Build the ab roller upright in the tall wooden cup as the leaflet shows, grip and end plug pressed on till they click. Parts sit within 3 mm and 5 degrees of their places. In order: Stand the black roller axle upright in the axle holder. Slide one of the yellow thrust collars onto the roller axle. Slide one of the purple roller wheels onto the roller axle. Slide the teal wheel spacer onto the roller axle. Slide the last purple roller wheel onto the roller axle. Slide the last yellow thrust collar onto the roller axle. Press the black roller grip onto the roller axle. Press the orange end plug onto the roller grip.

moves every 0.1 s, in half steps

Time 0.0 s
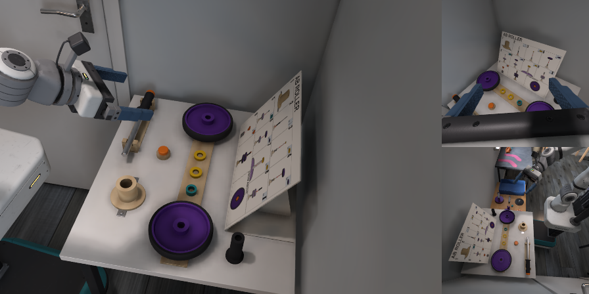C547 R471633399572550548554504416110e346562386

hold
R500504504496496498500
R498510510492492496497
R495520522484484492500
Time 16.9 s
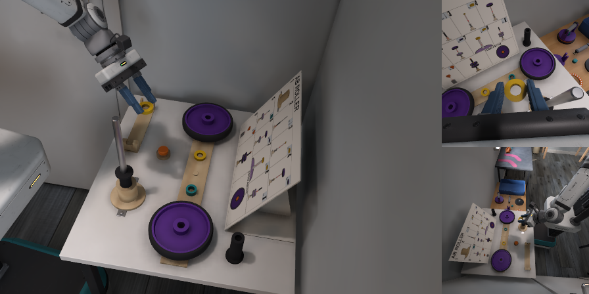C547 R467669432557573462444501417037e386565405

R439422460498532500500
R440444440498532500500
R444472424498530500500
R462500437498522500500
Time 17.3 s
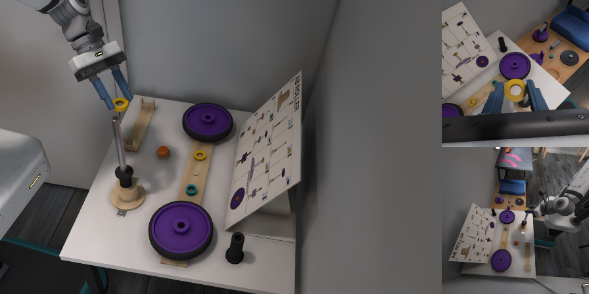C547 R455659420548573450428500431037e376562395

R479518459498512500500
R492516482500506502500
hold
R500500498500500500500
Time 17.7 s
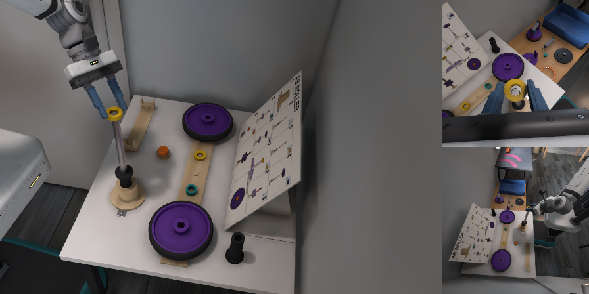C547 R453662416545573448425499434037e375561393

R500500500
hold
R500500500
R502506502
R502512502
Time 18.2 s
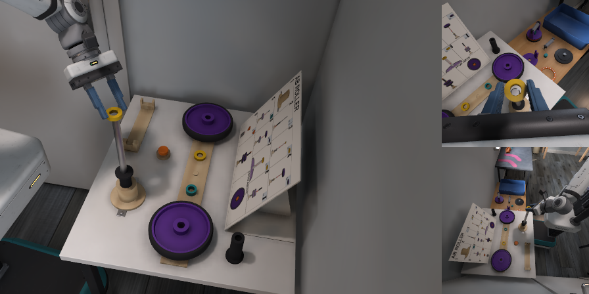C547 R453662416545573448425500434037e375562394

R502516502
R500518500
R500524500
R500534500
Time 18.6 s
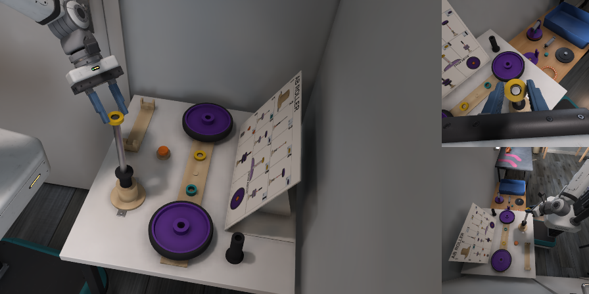C547 R453665416546573448425500434037e378562396

R500554500
R500572500
R500582500
R498586500
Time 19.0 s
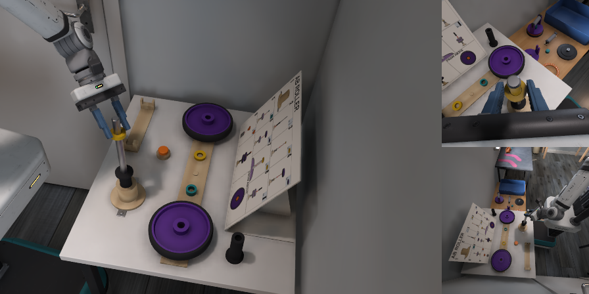C547 R454680416545572448425499434037e386565404

R498586500
R500586500
R500584500
R500582500
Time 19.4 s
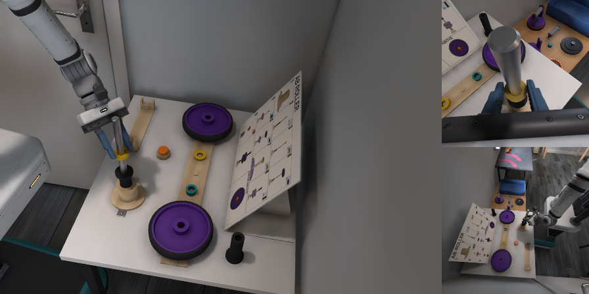C547 R453699416545572448425499434037e398572417

R498574500
R498564500
R500544500
R500526500
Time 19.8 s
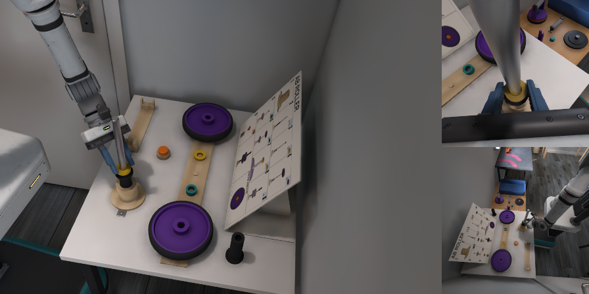C547 R453712416545572448425499434037e407581426

R500510500
hold
hold
R500504500502500500515
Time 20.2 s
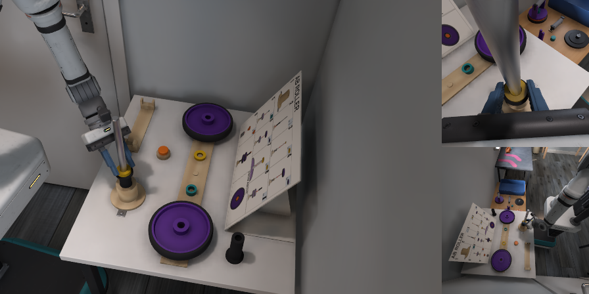C547 R453713416546572448425500434037e408581427

hold
hold
hold
R500500500
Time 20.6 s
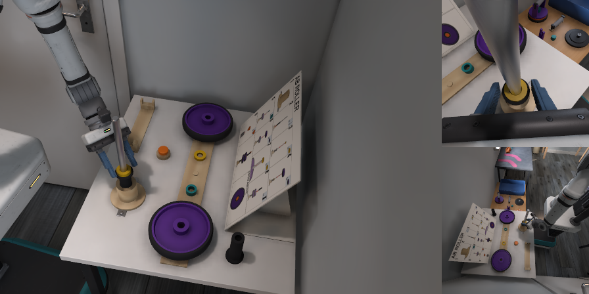C547 R453714416546572448425500434052e408582427

hold
R492494508500500500503
R479488523
R469470537500500500505
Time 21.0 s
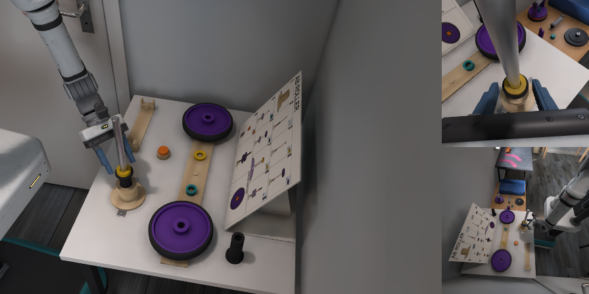C547 R450712419546573448425500434059e406581427

R461448545500498500500
R475430525500496500500
R506418488500492500500
R533412457500490502500
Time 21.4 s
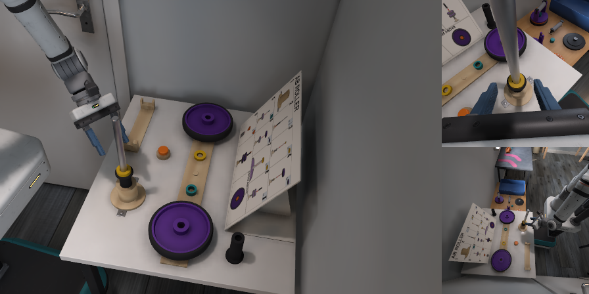C547 R448697422548573451428500430060e394572420

R543410445500490500500
R545410445500490500503
R545412445498490500500
R545412445498490500500
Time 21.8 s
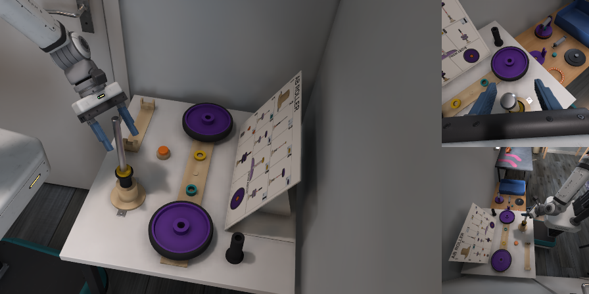C547 R457680411550573454433500426063e384564400

R545412445500490498500
R545412445500490498500
R545412445498490500500
R547416445498488500500
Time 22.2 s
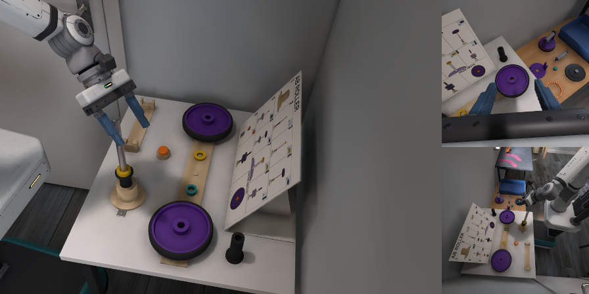C547 R468659398554573459440500420063e372561387

R554420441498486500500
R560440438500484500500
R570468436500478498500
R569512446500476498500
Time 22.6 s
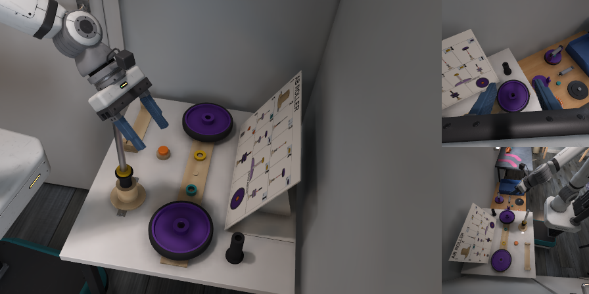C547 R482649385560573467451500413063e367560383

R555562463498478500500
R540598485498480500500
R526612501500484500500
R516616508500486500500
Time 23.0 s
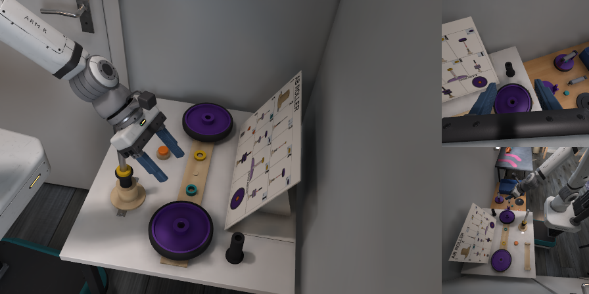C547 R489668382564573474463500407063e382562385

R510616514500488500500
R508616516502488500500
R508612516502488500500
R510612514500490498500
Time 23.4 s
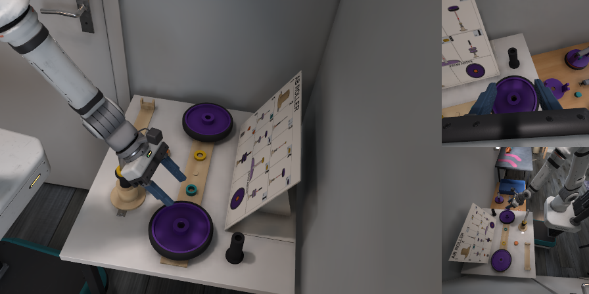C547 R491693384565573479470500405063e403568389

R512612514500490498500
R510612514502490500500
R508610510502490500500
R506596508
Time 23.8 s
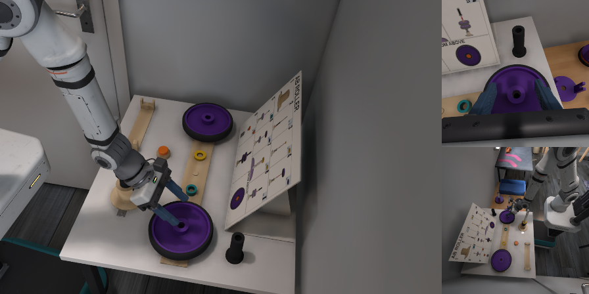C547 R493717387567573484477500403063e426582392

R504574506500496500500
R500544504
R498518500
hold
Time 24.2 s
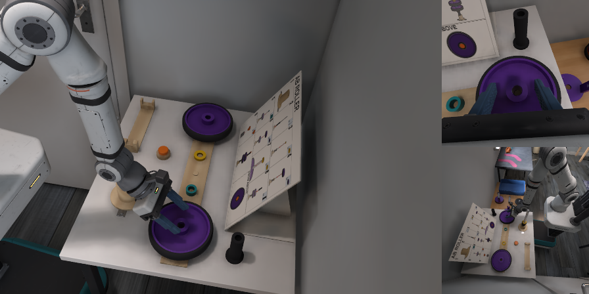C547 R493725387567573485478500403063e436591393

hold
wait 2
R504508498500500500495
R508518496500500500492
R506526496
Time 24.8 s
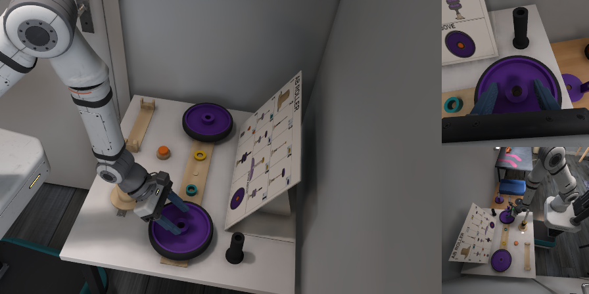C547 R494726387567573485478500403060e437592393

R502524498500500500497
R500522500
R500520500
R500514500
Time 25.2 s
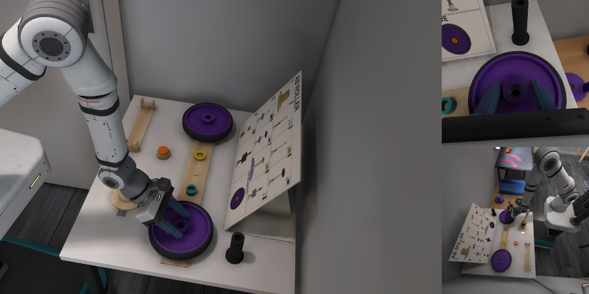C547 R494732387567573485478500403052e441597393

hold
hold
R500498500500500498460
R500500500500500500460
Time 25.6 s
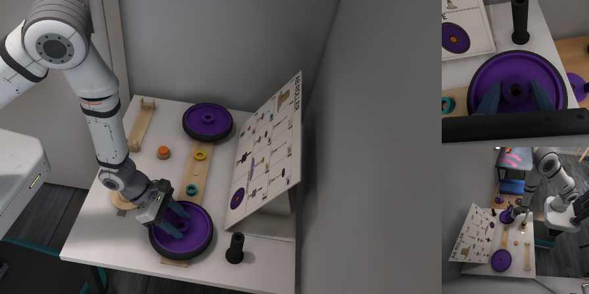C547 R495732387567572485478500403049e442597393

R498500500500500500460
R500500500500500500460
R500500500500500500490
R500500500500500500490
R500500500500500500490
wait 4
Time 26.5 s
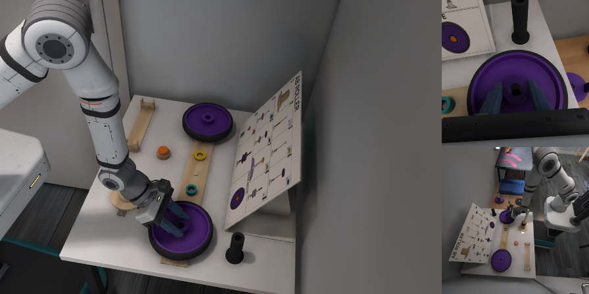C547 R494733387567573485478500403042e442597393

R500486500
R500470500
R498446500
R492428500500502500500
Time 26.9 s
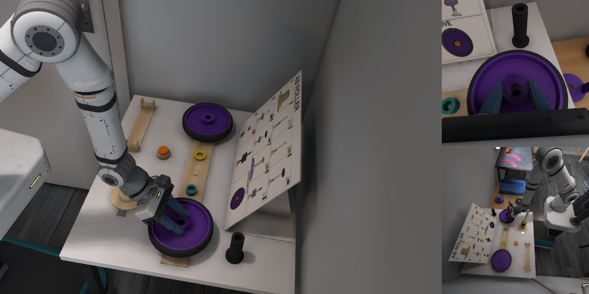C547 R494727387567573485478500403042e437592393

R482410500500506500500
R472402497500510498500
R460400495500514498500
R454402495500516500500
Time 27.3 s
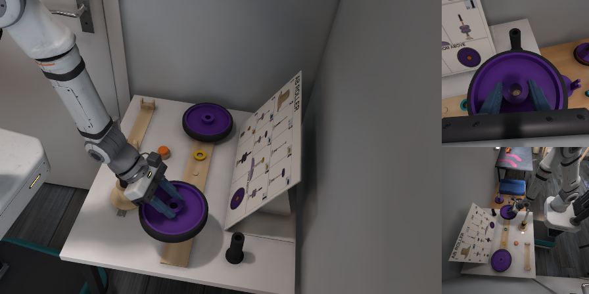C547 R489707386566572480471500404042e419577392

R452404495500516500500
R450404495500518500500
R450404495498518500500
R450402495498518500500
